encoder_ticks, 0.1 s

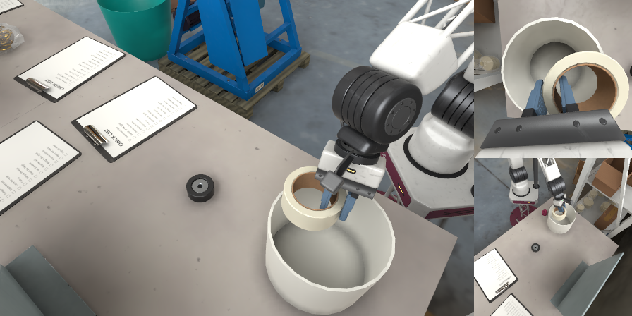R joints -32 -7 18 112 18 36 141, 589 397 215, 21 35 -91, 85 -53 0, 24. Camera 786 680 722, -6 -63 -78, -99 10 -1
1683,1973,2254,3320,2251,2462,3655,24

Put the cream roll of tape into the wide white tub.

1681,1975,2254,3320,2249,2460,3659,0
